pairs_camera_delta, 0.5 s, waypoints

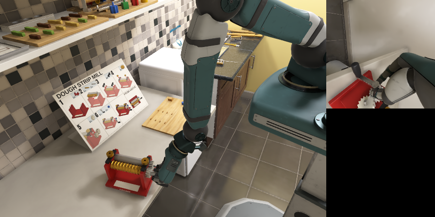R -26 230 766, -51 32 80, -26 83 -50, 3, tips 14 34 124, 16 60 125, 7 45 63. Base. Camera 1585, -8 -80 -59

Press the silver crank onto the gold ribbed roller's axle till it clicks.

position x=-3 y=+1 z=+1 rotation rx=+0.1 ry=+0.1 rz=-0.2 grip=-3 thumb thumb_x=+4 thumb_y=+31 thumb_z=-14 index index_x=+6 index_y=-31 index_z=-15 middle middle_x=+0 middle_y=-1 middle_z=+1 | base forward=+0 left=+0 turn_left=+0.1
